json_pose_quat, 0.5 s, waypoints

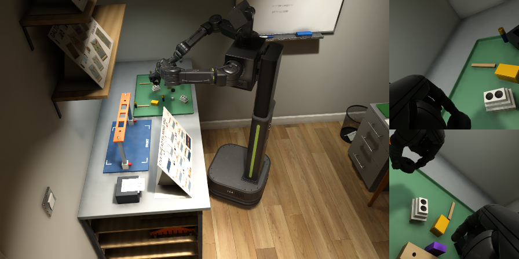R 581 -62 136, 0 -2 -100, 96 28 -1, 28, tips 13 11 104, 13 67 105, 5 37 63, -9 34 56, -18 33 50. L 621 90 125, 0 0 -100, -100 9 0, 14, tips 13 -21 104, 13 -58 105, 6 -38 53, -8 -34 48, -18 -34 44. Base. Camera -336 1614 1386, 29 -66 -69, -92 -39 -2
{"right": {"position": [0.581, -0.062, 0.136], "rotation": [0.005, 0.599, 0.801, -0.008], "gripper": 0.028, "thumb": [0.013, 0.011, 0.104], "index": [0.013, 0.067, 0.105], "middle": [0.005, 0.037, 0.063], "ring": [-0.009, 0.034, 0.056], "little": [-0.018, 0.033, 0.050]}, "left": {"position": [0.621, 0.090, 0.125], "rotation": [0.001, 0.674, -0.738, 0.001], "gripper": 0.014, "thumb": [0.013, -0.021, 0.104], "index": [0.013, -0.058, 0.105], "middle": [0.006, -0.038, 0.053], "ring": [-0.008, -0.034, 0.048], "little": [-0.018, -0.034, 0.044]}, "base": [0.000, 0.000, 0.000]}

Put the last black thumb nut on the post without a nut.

{"right": {"position": [0.549, -0.010, 0.054], "rotation": [0.001, 0.508, 0.862, -0.001], "thumb": [0.012, 0.011, 0.104], "little": [-0.018, 0.033, 0.051]}, "left": {"position": [0.662, 0.138, 0.256], "rotation": [0.002, 0.621, -0.784, 0.001], "gripper": 0.000, "thumb": [0.015, -0.031, 0.102], "index": [0.014, -0.048, 0.102], "middle": [0.006, -0.037, 0.054], "ring": [-0.008, -0.035, 0.048], "little": [-0.018, -0.035, 0.043]}}
